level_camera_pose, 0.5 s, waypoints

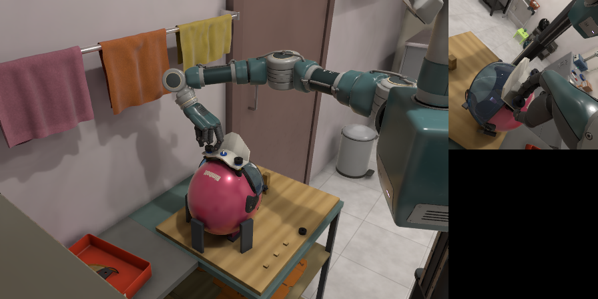R -50 552 993, -2 100 -1, 88 1 -48, 32, tips 15 23 124, 24 70 125, 6 70 125, -10 40 66, -21 39 60. Base. Camera 1639, 0 50 87, 100 0 0
R487638498498600499588501452032t500500500i500500500m500500500r500500500l500500500 B500500500

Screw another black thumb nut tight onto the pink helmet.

R487638499499600500591501459031l501500500
